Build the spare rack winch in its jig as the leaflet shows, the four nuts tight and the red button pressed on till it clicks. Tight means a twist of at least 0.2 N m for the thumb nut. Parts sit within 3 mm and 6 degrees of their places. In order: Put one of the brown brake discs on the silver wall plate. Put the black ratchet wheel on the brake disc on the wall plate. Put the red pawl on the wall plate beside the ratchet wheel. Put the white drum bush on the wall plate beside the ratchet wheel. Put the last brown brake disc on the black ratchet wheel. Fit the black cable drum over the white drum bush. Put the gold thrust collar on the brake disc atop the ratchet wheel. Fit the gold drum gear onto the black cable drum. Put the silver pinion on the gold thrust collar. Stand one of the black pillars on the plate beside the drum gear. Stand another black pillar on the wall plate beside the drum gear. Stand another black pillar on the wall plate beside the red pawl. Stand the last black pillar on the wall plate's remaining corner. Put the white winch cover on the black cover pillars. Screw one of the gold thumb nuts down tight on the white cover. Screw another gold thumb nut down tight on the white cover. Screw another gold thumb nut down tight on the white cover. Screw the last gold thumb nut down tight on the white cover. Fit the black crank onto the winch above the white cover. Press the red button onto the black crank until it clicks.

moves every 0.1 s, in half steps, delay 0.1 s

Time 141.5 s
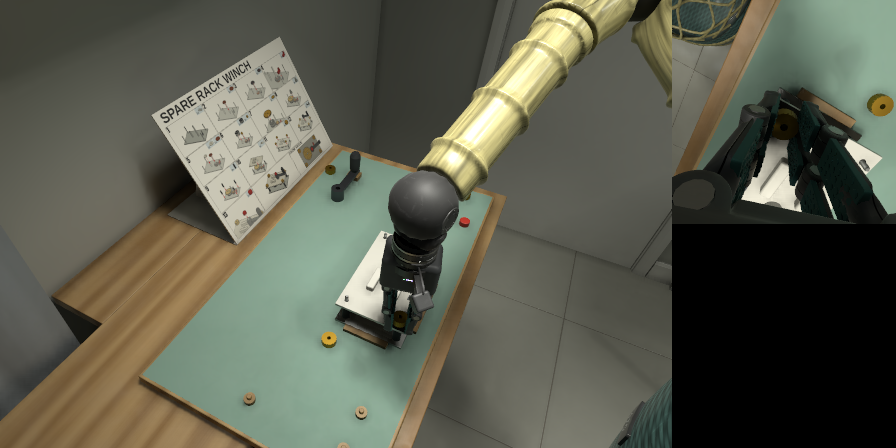C545 R531655357500600500405500530020e612550431

R497498501500606500500e498454464
R497498501502608501500e497450460
R497498501502608501500
R497498501500608500500e497444451
R497498501500610500500
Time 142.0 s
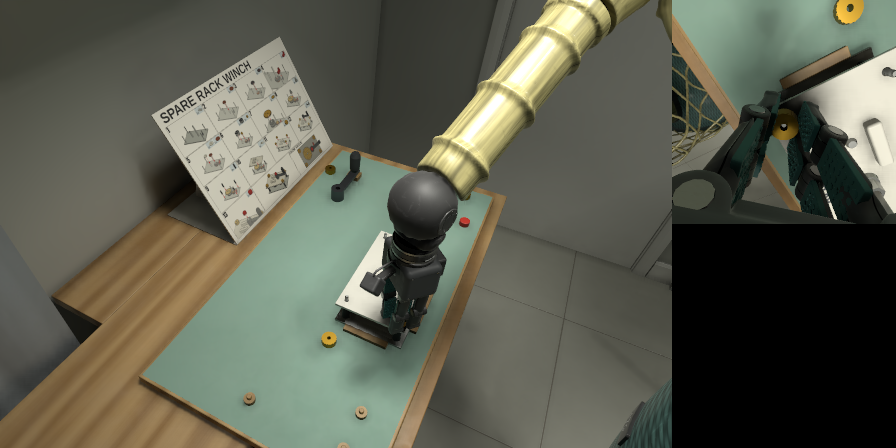C545 R531655356500600500475500597020e612537421

R497498501500612500500e494442437
R497498501501614498500e494444432
R497498501501614498500e491442424
R497498501502614501500e490440415
R497498501502614501500
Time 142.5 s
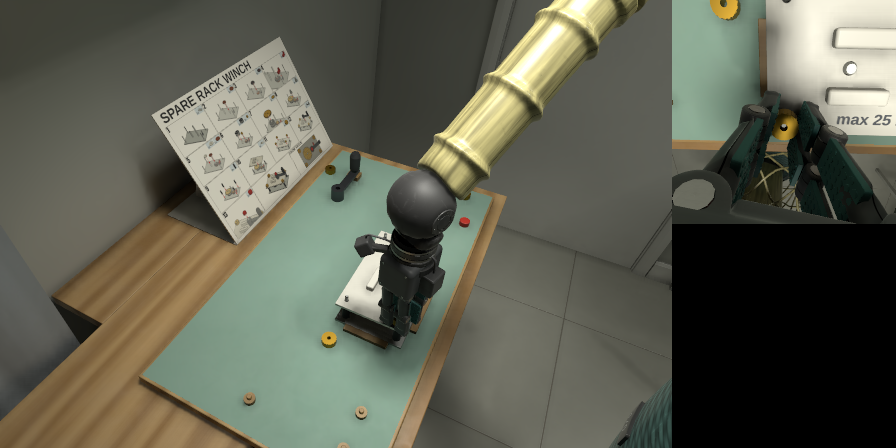C545 R531655356501600499566500575020e610521404

R497498503502614501500e486444401
R497496503503612499500
R497496503503582499500e488464421
R497496503502538501500
R498496504502508501500
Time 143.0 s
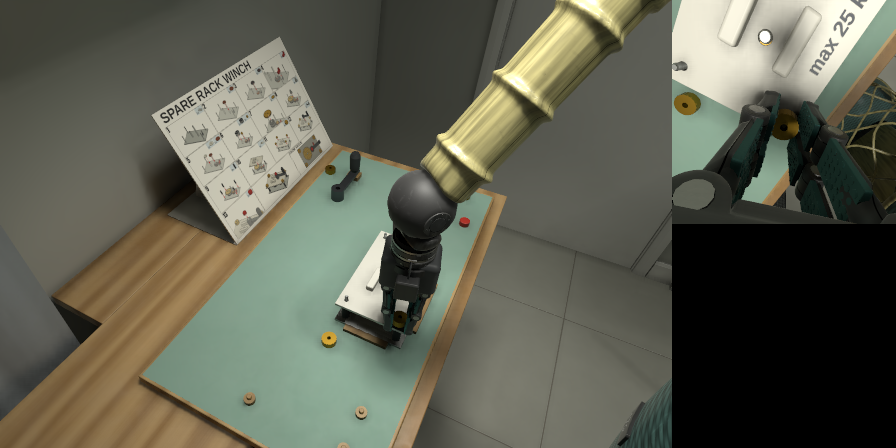C545 R531655356500600499597499474020e607508380

hold
R500500500500500500500
hold
hold
hold
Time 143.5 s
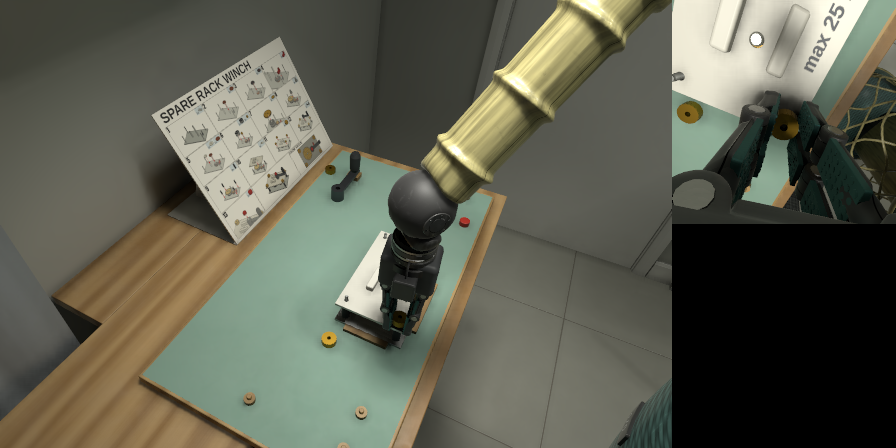C545 R531655356500600499595499470020e607508379

hold
R500500500500500500500
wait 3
R500500500500500500510
hold
hold
